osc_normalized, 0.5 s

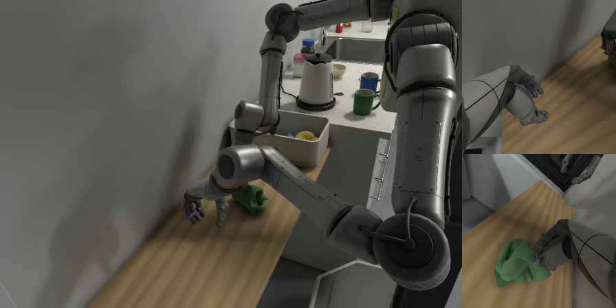R 500 144 95, -1 -8 -100, 7 99 -8, 0, tips 18 45 133, 25 62 136, 6 61 135, -11 55 132. L 481 430 203, 0 0 -100, -99 14 0, 40, tips 14 -23 134, 25 -78 136, 7 -79 135, -11 -79 131. Camera 139 1014 818, 35 -77 -54, -92 -38 -6

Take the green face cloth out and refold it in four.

[-0.010, 0.183, -0.198, -0.051, -0.001, 0.000, 1.00, 0.000, 0.000, 0.001, 0.000, 0.000, 0.000, 0.000, 0.000, 0.000, 0.000, 0.000, 0.000, 0.000, 0.000, 0.000, 0.000, 0.000, 0.000, 0.23, 0.000, 0.000, 0.000, 0.000, 0.000, 0.000, 0.000, 0.000, 0.000, 0.000, 0.000, 0.000]
